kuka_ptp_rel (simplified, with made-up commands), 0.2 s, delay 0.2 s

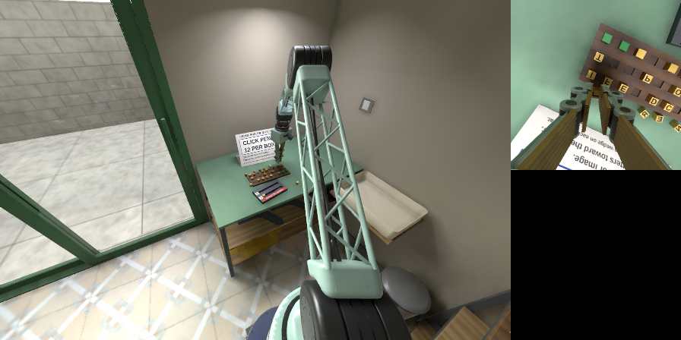R joints 28 57 76 0 46 -42, 868 -437 75, 1 0 -100, -25 97 -1, 13. Torso joints 144. Base. Camera 56 171 804, 68 -35 -64, -46 -89 0

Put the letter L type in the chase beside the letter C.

PTP_REL {A1 -1.20, A2 -3.37, A3 8.63, A4 0.09, A5 -5.14, A6 -13.77}
GRIP(0.0)
